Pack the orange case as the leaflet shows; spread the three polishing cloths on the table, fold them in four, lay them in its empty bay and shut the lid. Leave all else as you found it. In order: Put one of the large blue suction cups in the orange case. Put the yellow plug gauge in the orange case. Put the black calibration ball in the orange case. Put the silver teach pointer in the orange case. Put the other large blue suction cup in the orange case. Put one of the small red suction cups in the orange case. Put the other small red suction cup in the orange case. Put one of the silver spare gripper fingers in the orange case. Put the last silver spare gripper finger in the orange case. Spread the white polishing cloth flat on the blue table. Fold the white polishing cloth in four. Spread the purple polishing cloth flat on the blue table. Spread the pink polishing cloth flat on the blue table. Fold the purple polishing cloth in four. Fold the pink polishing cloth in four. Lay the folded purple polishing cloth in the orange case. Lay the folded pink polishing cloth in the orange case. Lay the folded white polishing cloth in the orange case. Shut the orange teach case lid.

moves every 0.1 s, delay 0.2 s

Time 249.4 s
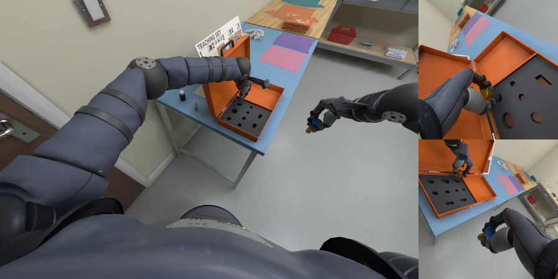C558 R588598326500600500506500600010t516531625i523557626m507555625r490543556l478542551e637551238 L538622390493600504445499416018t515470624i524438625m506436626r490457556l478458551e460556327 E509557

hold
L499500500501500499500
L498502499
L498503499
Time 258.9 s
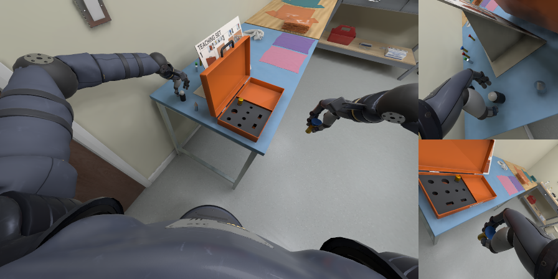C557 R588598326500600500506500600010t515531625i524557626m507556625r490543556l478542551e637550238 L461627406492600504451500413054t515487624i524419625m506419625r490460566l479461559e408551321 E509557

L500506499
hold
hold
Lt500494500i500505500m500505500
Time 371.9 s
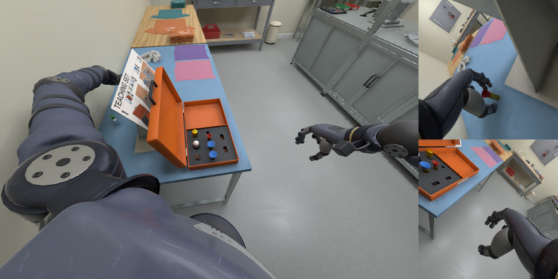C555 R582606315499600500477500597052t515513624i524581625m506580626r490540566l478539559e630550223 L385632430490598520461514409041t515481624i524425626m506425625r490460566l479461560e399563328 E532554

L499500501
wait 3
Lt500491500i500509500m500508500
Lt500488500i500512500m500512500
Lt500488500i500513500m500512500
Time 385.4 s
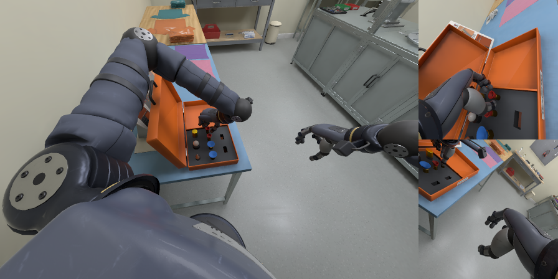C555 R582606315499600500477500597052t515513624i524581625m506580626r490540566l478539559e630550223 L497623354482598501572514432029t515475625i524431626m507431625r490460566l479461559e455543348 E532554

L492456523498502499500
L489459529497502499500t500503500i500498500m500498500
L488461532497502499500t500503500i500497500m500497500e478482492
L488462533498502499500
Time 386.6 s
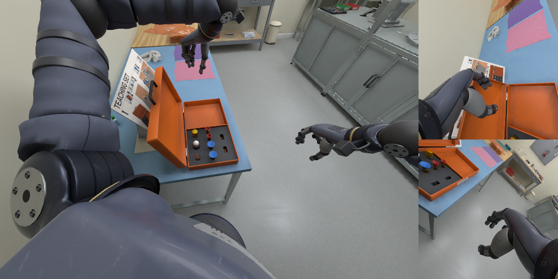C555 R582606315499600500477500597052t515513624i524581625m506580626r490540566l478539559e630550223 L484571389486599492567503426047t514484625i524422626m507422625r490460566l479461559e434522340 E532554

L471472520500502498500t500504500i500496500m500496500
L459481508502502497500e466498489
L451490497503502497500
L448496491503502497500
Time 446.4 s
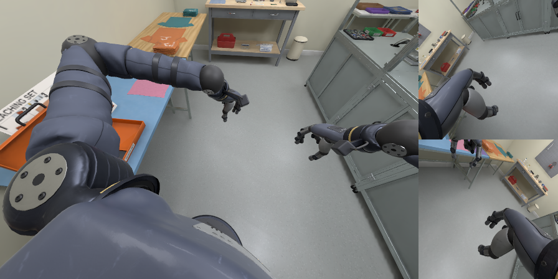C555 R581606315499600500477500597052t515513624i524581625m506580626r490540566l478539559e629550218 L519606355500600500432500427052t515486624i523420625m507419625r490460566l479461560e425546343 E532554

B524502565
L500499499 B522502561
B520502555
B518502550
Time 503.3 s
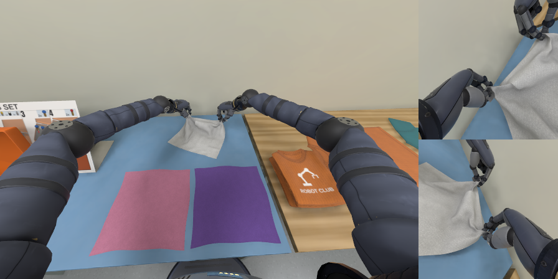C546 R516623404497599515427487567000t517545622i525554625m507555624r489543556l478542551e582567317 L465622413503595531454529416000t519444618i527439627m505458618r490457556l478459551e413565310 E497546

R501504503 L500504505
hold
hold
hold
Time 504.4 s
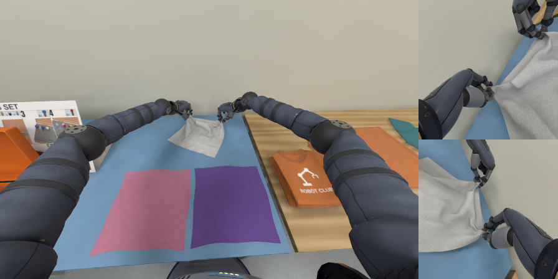C546 R517625407497598517427486567000t517545622i525554625m507555624r489543556l478542551e579570317 L465625417504594534452532418000t519444618i527439627m505458618r490457556l478459551e417570311 E497546

R498476488497500500500 L499479483494498501500
R498469485497500500500 L498474478493498500500
R497466483497501500500 L499470475492498500500
R496463482496501499500 L499468474491497500500
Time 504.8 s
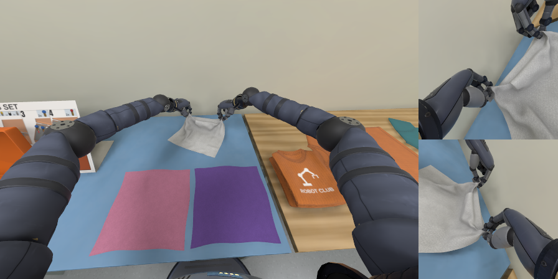C546 R516619403497599515427488568000t517545622i525554625m507555624r489543556l478542551e582566317 L465620412503596529453527416000t519444618i527439627m505458618r490457556l478459551e412564310 E497546

R497463482496501499500 L499469473491497501500
R497464481496501500500 L499471471492498501500
R497466479496501500500 L499473470493498500500
R496466477496500499500e508479495 L499474469494498500500e485478487
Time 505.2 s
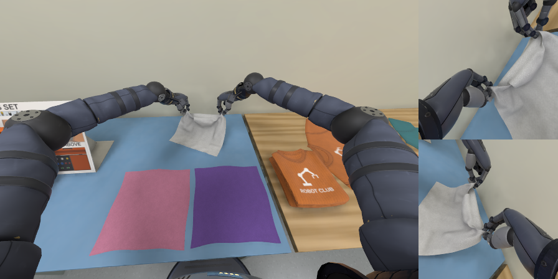C546 R515604396498599510428491569000t517545622i525554625m507555624r489543556l478542551e587557315 L464607401502598518456517412000t519444618i527439627m505458618r490457556l478459551e405555307 E497546

R497467476497500499500e508478493 L498475467495498500500e485480488
R497469473497501500500 L498477465495498500500e484482486
R497470472498501500500 L498478465496498500500e484484486
R497472471498501499500 L498480465496498501500
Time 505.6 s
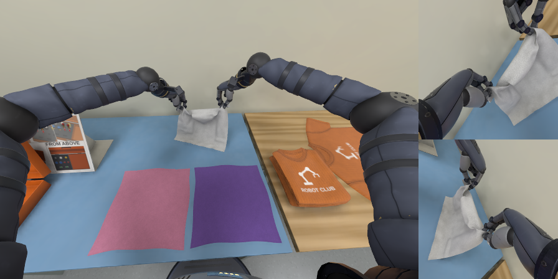C546 R514587386499600505429495570000t517545622i525554625m507556624r489543556l478542551e591547313 L464594387501599510459510409000t519444618i527439627m505459618r490457556l478459551e398544302 E497546

R497472471 L498480465496498501500
R497473470498501500500 L498480465497498500500
R497473471498501500500 L498480465497498500500
R498476474498501500500 L498482469497498500500
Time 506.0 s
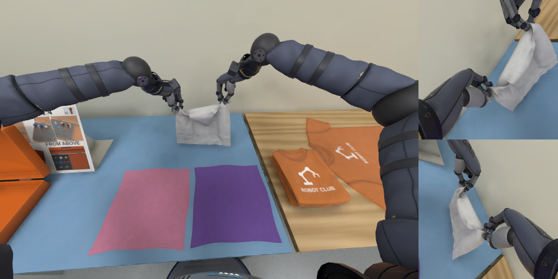C546 R513575374499600503430497572000t517545622i525554625m507556624r489543556l478542551e595540309 L463586372500600505462505408000t519444618i527439627m505459618r490457556l478459551e391539296 E497546

R498480478 L498485474497499500500
R499485483 L499489481498499500500e495490491
R499489489499500499500 L499493486498499500500
R500494494 L499496493
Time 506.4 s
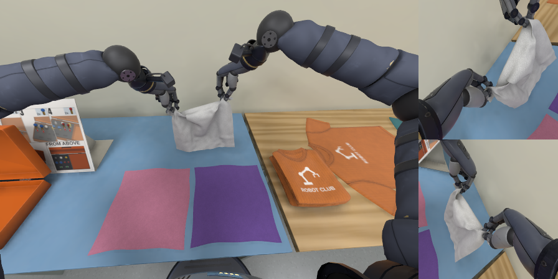C546 R512565363499600501431498573000t517545622i525554625m507556624r489543556l478542551e597535307 L462578359500600502465502406000t519444618i527439627m505459618r490457556l478459551e386535290 E497546

R500498498499500500500
L500500500
hold
hold
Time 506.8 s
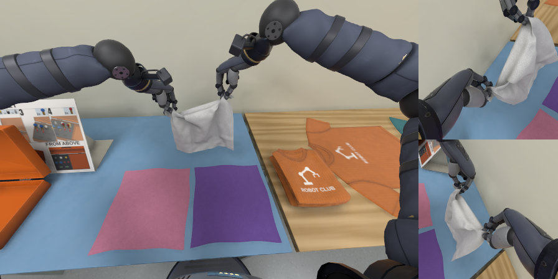C546 R512562359500600500431499573000t517545622i525554625m507556624r489543556l478542551e598533306 L461576355500600501466501406000t519444618i527439627m505459618r490457556l478459551e385533288 E497546

hold
hold
hold
hold
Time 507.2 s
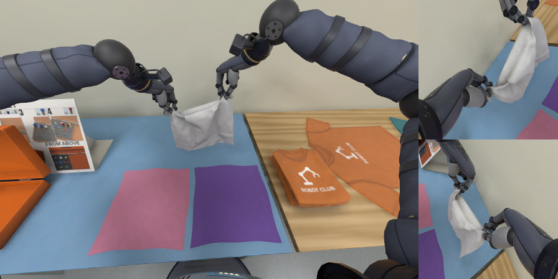C546 R512562359500600500431500573000t517545622i525554625m507556624r489543556l478542551e598533306 L462576355500600500466500406000t519444618i527439627m505459618r490457556l478459551e385533288 E497546

hold
hold
hold
hold
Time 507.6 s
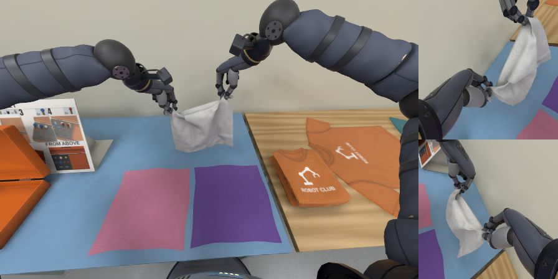C546 R512562359500600500431500573000t517545622i525554625m507556624r489543556l478542551e598533306 L462576355500600500466500406000t519444618i527439627m505459618r490457556l478459551e385533288 E497546

hold
hold
hold
hold
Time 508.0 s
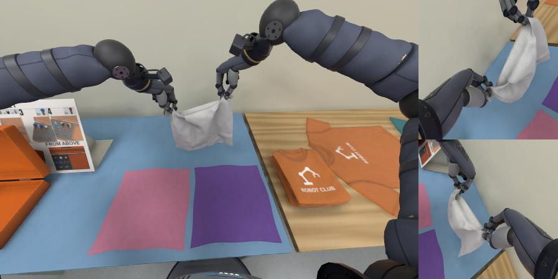C546 R512562359500600500431500573000t517545622i525554625m507556624r489543556l478542551e598533306 L462576355500600500466500406000t519444618i527439627m505459618r490457556l478459551e385533288 E497546

hold
hold
hold
hold
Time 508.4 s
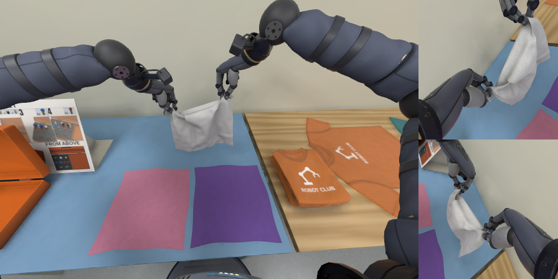C546 R512562359500600500431500573000t517545622i525554625m507556624r489543556l478542551e598533306 L462576355500600500466500406000t519444618i527439627m505459618r490457556l478459551e385533288 E497546

hold
R501503498 L500501497
R501508496e504499497 L501502492
R502514494 L501504487
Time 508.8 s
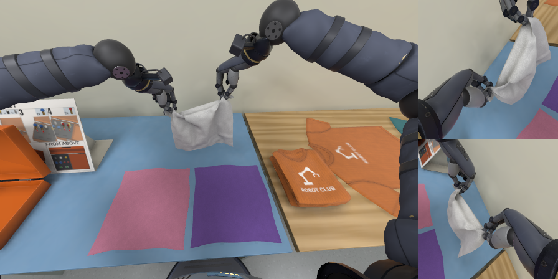C546 R512562359500600500431500573000t517545622i525554625m507556624r489543556l478542551e598533306 L462576355500600500466500406000t519444618i527439627m505459618r490457556l478459551e385533288 E497546

R503518492 L502507483
R503525493 L502512483
R503529497 L502518485
R501530505 L501522495
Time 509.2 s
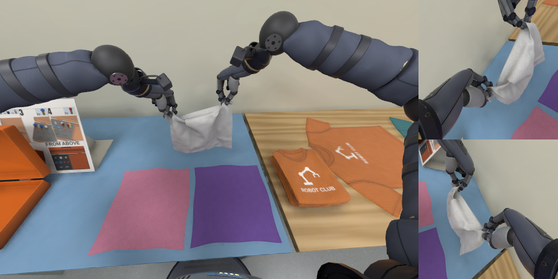C546 R512568357500600500431500573000t517545622i525554625m507556624r489543556l478542551e600535305 L462578350500600501466501406000t519444618i527439627m505459618r490457556l478459551e383533286 E497546

R499529512 L500523505
R498526519500499499500 L499522514499501501500
R498522523500498499500 L499521519500502500500
R499519525500498500500e489508509 L498519522500503500500
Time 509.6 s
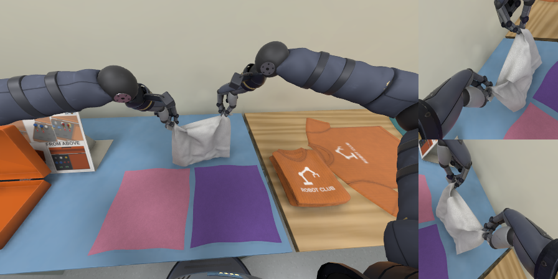C546 R513580359500600500431500573000t517545622i525554625m507556624r489543556l478542551e601541306 L463586348500600500466500406000t519444618i527439627m505459618r490457556l478459551e382537287 E497546

R499519525 L498517523e507506509
R498519526500498500500 L498516524500502500500
R498519526 L498516524501502500500
R498519526501498500500 L498517524500503500500
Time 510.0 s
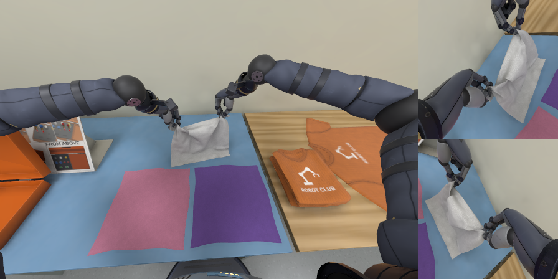C546 R512589369500600500430501571000t517545622i525554625m507556624r489543556l478542551e597545309 L462595356500600500463499407000t519444618i527439627m505459618r490457556l478459551e385541291 E497546

R498520525501498501500 L498517524500503500500
R499521524501498501500 L498518523
R499522522502498500500 L498519522501502500500
R498523521502498500500 L499520521501502500500
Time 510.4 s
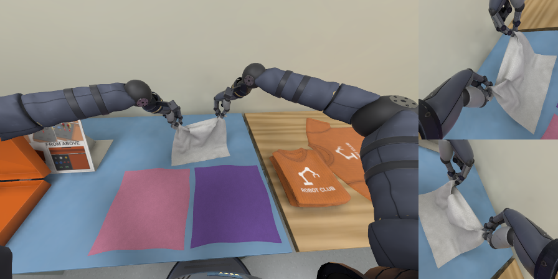C546 R511597380500600500427500569000t517545622i525554625m507556624r489543556l478542551e591551313 L461602367500600499459499409000t519444618i527439627m505459618r490457556l478459551e388545295 E497546

R499524521502498500500 L498521520501502500500e510510509
R499525520502498500500 L498521519500502500500e511509509
R499525519503497501500 L499521519500502500500
R499525519503497501500 L499522519501502500500
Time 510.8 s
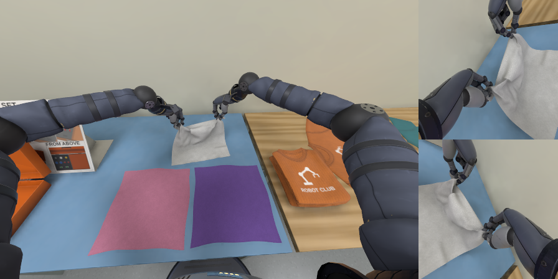C546 R511608389500600501425499566000t517545622i525554625m507556624r489543556l478542551e585558316 L460611376500600500456500410000t519444618i527439627m505459618r490457556l478459551e392550299 E497546

R499525520503498500500 L499522519501502500500
R498525520502498500500e478513505 L498522518500502500500
R499525519502498500500 L498521517500502500500
R499522517503498500500 L499519516501502500500
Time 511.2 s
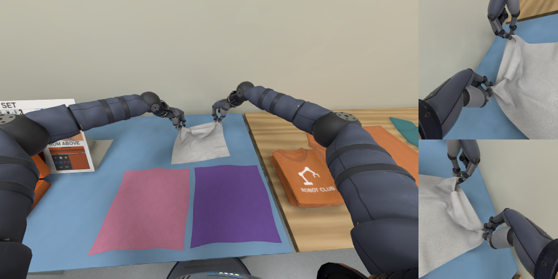C546 R510618398499600505423496563000t517545622i525554625m507556624r489543556l478542551e577565318 L460620384499600500453500412000t519444618i527439627m505459618r490457556l478459551e397556303 E497546

R499519514502498500500 L500516513501502500500
R499514511502498501500 L499512510
R499509508 L499508507500501500500
R500505504 L499504503
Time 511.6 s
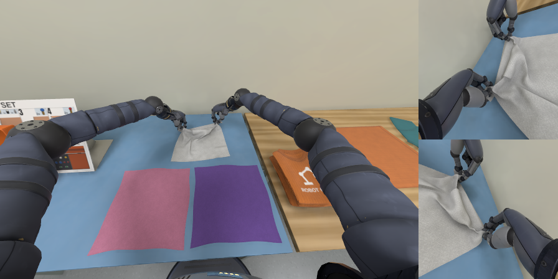C546 R509628405499600507421495561000t517545622i525554625m507556624r489543556l478542551e567571320 L459628391500600500451500413000t519444618i527439627m505459618r490457556l478459551e403562306 E497546

L500501501
hold
hold
hold
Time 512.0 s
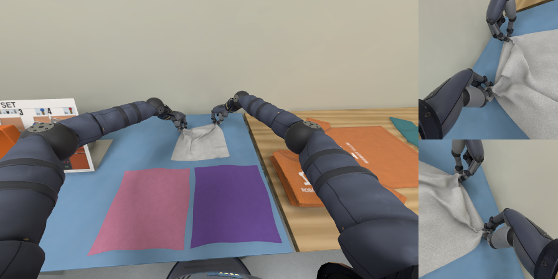C546 R509630407498600508420493560000t517545622i525554625m507556624r489543556l478542551e564573320 L459630393500600500450500413000t519444618i527439627m505459618r490457556l478459551e405564307 E497546

hold
Lt501484490i493523490m500501499r500501501l500500501
Lt498504501i495510495m501489504r500503503l501501504
Lt497523506i497499498m501479507r500502508l501502507
Lt497528507i498498499m501477508r500501505l500501504
Lt496532508i498498499m502477507r500500503
Lt497520503r500500502l500500502
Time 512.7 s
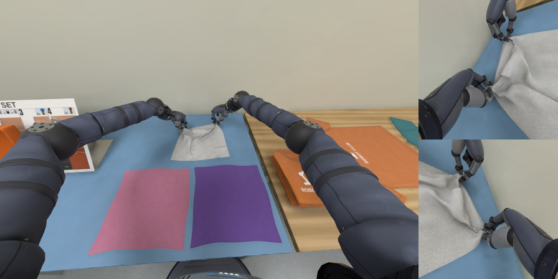C546 R509630408498600509420493560000t517545622i525554625m507556624r489543556l478542551e564573320 L459630393500600500450500413000t518445617i525437626m505453619r490459560l479460555e405564307 E497546

Lt499505500i500499500m500498500l500500502
Li500498500m500501499r500500502
Lt500505500i500491500m500494499r500500502l501500501
Lm500493500
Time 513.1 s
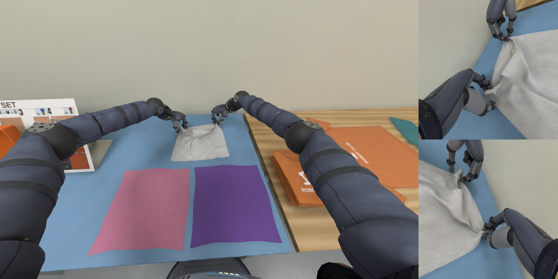C546 R509630408498600509420493560000t517545622i525554625m507556624r489543556l478542551e564573320 L459630393500600500450500413028t515476625i523435625m507431626r490459564l478460558e405564307 E497546

Ll501501501
hold
hold
L500499500t500501500i500499500m500499500
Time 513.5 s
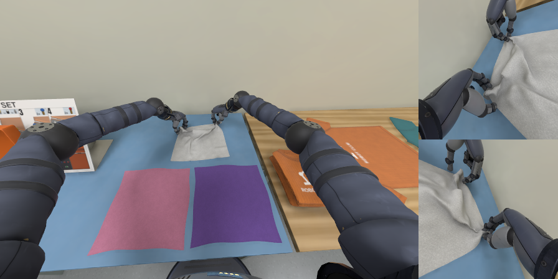C546 R509630408498600509420493560000t517545622i525554625m507556624r489543556l478542551e564573320 L459630393500600500450500413039t515481625i523426625m506426625r490460566l479461560e405564307 E497546

L499494500t500502500i500498500m500498500
L498486500e497491499
L497480499e495487498
L497477499e495488498
L496479499e496489499
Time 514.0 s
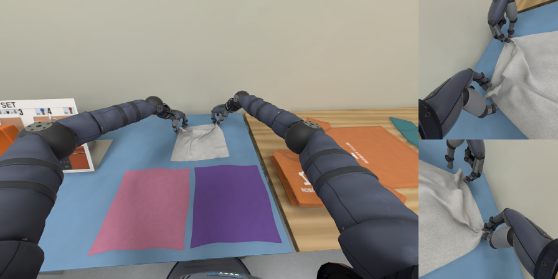C546 R509630408498600508420493560000t517545622i525554625m507556624r489543556l478542551e564573320 L459628393500600500450500413043t514482625i523424625m506424625r490460566l479461560e404563307 E497546

L495481500
L496488500
hold
hold
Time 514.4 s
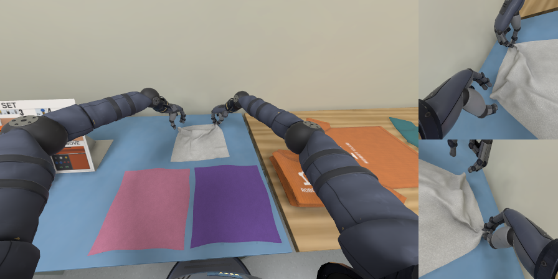C546 R509631408498600508420493560000t517545622i525554625m507556624r489543556l478542551e564573320 L457619393500600500450500413043t514482625i523424625m506424625r490460566l479461560e402558306 E497546

hold
hold
L500502501500498500500
L500503502500496500500t501499500
L500505503500493500500
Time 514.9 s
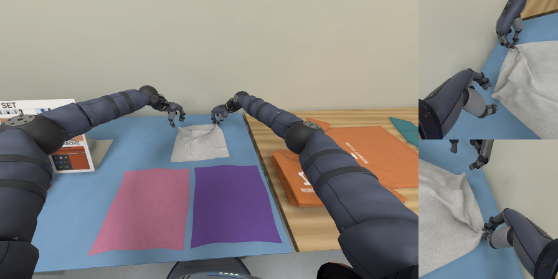C546 R509631408498600508420493560000t517545622i525554625m507556624r489543556l478542551e564573320 L457618393500600500450500413043t514482625i523424625m506424625r490460566l479461560e402558306 E497546

L499507505500491500500t501498500m500501500
L499510506500488500500t500499500i500501500
L499512507501487500500i501500500
L500514506501487500500i500502500m500501500
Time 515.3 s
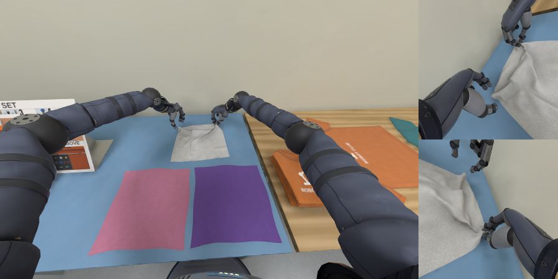C546 R509631408498600509420493560000t517545622i525554625m507556624r489543556l478542551e564573320 L456621395500600500460500408042t515481625i523424625m506424625r490460566l479461560e403558306 E497546

L500516505500489500500
L500516503500493500500
L500514501
L499511500
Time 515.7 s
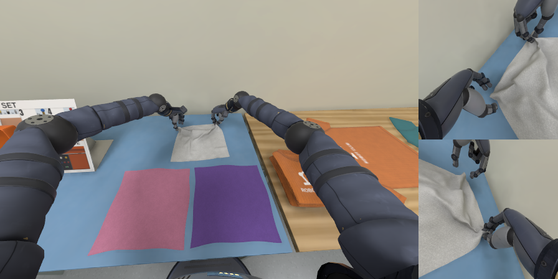C546 R509631408498600509420493560000t517545622i525554625m507556624r489543556l478542551e564573320 L456627397500600500477500403040t515481625i523426625m506425625r490460566l479461560e407559308 E497546

L500507500e503501502
L500504500
hold
hold
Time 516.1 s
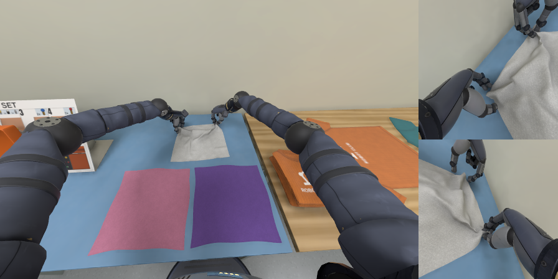C546 R509631408498600509420493560000t517545622i525554625m507556624r489543556l478542551e564573320 L456631397500600500478500403040t515481625i523426625m506426625r490460566l479461560e408561308 E497546

L500499500t500495500i500504500m500505500
hold
Lt500495500i500504500m500505500
Lt500495500i500504500m500505500
Lt500495500i500504500m500505500
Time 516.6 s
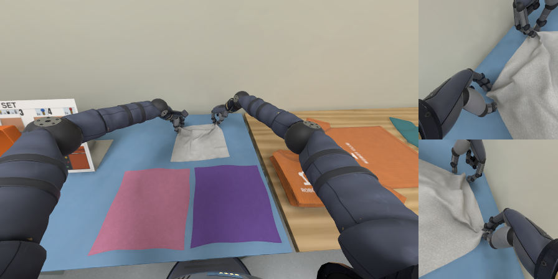C546 R509631408498600509420493560000t517545622i525554625m507556624r489543556l478542551e564573320 L456631397500600500478500403034t515478625i523429625m506429625r490460566l479461560e408561309 E497546

Lt500495500i500504500m500505500
Lt500495500i500505500m500505500
Lt500495500i500505500m500505500
Lt500495500i500505500m500506500
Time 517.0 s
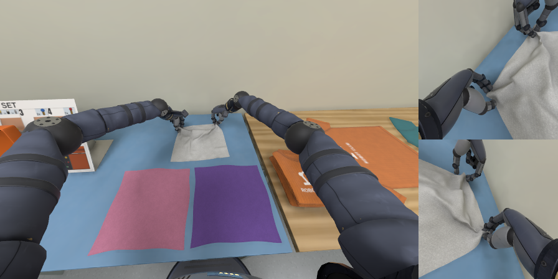C546 R509631408498600508420493560000t517545622i525554625m507556624r489543556l478542551e564573320 L456631397500600500478500403023t515472625i523434625m506435625r490460566l479461560e408561309 E497546

Lt500495500i500505500m500506500
Lt500495500i500505500m500506500
Lt500495500i500505500m500506500
Lt500494500i500505500m500506500
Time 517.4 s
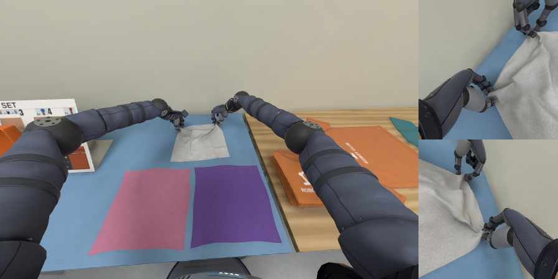C546 R509631408498600509420493560000t517545622i525554625m507556624r489543556l478542551e564573320 L456631397500600500478500403010t515466625i523440625m506442626r490460566l479461560e408561309 E497546

Lt499494500i500505500m500506500
Lt499493499i500506499m500506499
Lt499492499i500506499m500506499
Lt500496499i500506499
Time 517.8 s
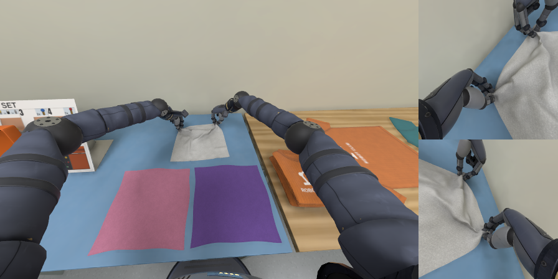C546 R509631408498600509420493560000t517545622i525554625m507556624r489543556l478542551e564573320 L456631397500600500478500403000t516462625i524445626m507448626r490460566l479461560e408561309 E497546

Li500506499m499503498
Lt500491497i499503499m499506497
Lt500484495i498504498m499508496r500500498l500500498
Lt501479493i497506497m499510495r500500497
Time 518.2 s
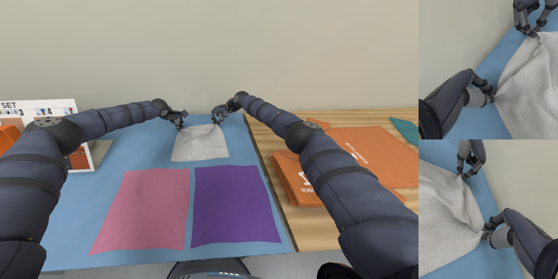C546 R509631408498600509420493560000t517545622i525554625m507556624r489543556l478542551e564573320 L456631397500600500478500403000t516463626i525449626m507450627r490460566l479461560e408561309 E497546

Lt501477493i498506497l501500497
Li498506497r500500497
Lr500500497l501499497
hold
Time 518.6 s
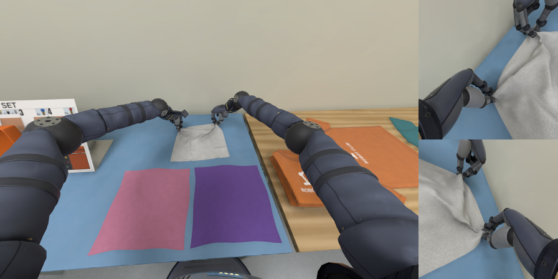C546 R509631408498600509420493560000t517545622i525554625m507556624r489543556l478542551e564573320 L456631397500600500478500403000t516463626i524450625m508451627r490460563l479461558e408561309 E497546

Lt501477492r500500497l500500498
Ll500500498
Lr500499497l500500498
Ll500499498
Lr500499498l500499498
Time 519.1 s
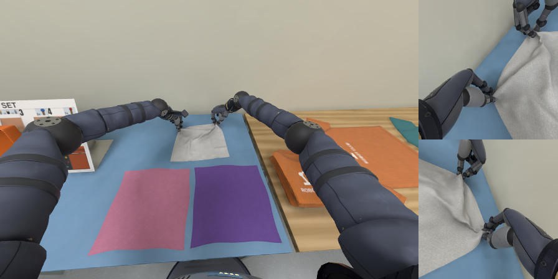C546 R509631408498600509420493560000t517545622i525554625m507556624r489543556l478542551e564573320 L456631397500600500478500403000t515463627i524450625m508451627r490460559l479460554e408561309 E497546

hold
Lr499499499l500499499
hold
Lr499499499
Lr500499499
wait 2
R500498499501500500500 L500498500501500500500
R500496499503501500500 L499496499503499499500
R501494499505501500500 L498493498506499499500
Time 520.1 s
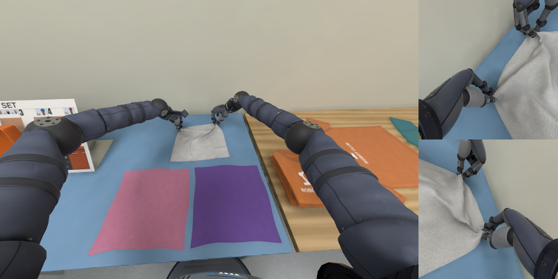C546 R509631408498600509420493560000t517545622i525554625m507556624r489543556l478542551e564573320 L456631397500600500478500403000t515463627i524450625m508451627r490457556l478459551e408561309 E497546

R501494498505501501500 L498491497508499498500
R501494498504501501500 L498489497511498498500
R500495499504501501500 L498487496513497498500
R500494499504501501500 L498485496513497497500
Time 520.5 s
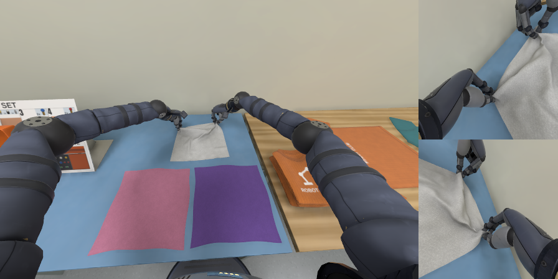C546 R509629407498599514421489561000t517545622i525554625m507556624r489543556l478542551e569572319 L456629397501600508479508403000t515463627i524450625m508451627r490457556l478459551e404560307 E497546

R500494498504501501500 L498485496513498497500
R501494499504501501500 L497486496514498498500
R500495499504500501500 L497486496514497498500
R501495499505500501500 L497487497513497497500e488511490
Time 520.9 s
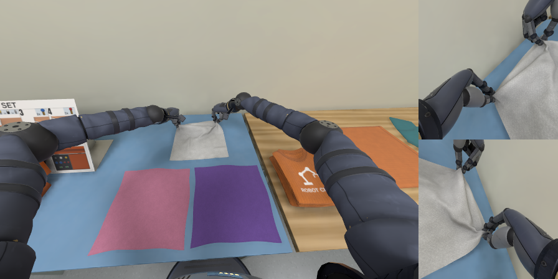C546 R509626407497598520422485561000t517545622i525554625m507556624r489543556l478542551e574571319 L455623396504596527484527405000t515463627i524450625m508451626r490457556l478459551e397561302 E497546

R500495498505501501500 L498488498511498498500
R501495499504501501500 L499491498508499499500
R501495499504501501500 L499494498506499499500
R501496499
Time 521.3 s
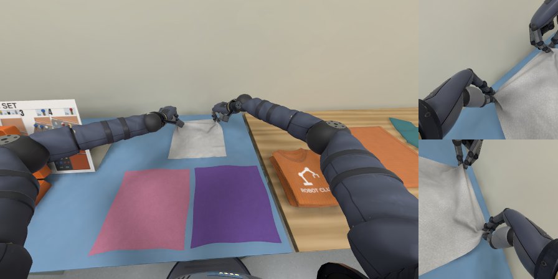C546 R509624407495596527423479561000t517545622i525554625m507556624r489543556l478542551e578570318 L454617396506589545488545411000t515463626i524450625m508451626r490457556l478459551e391566298 E497546

hold
hold
hold
hold
